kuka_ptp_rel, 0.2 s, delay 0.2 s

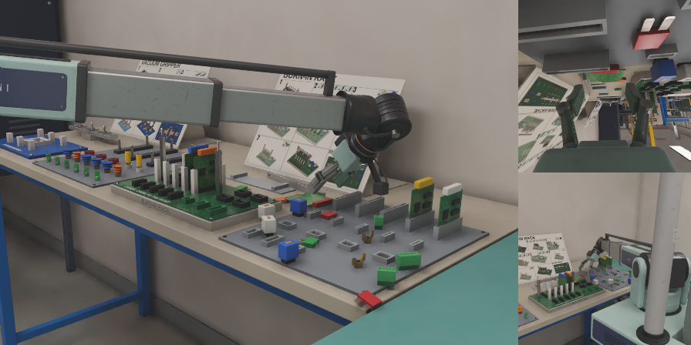R joints 31 84 200 211 39 -104 65, 800 -292 52, 4 69 -72, -100 6 0, 68. Torso joints 679. Base. Camera -149 -1077 390, 67 70 -25, 73 -69 0

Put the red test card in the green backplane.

PTP_REL {A1 -0.13, A2 -0.71, A3 0.0, A4 -0.1, A5 -0.06, A6 0.64, A7 -0.36}
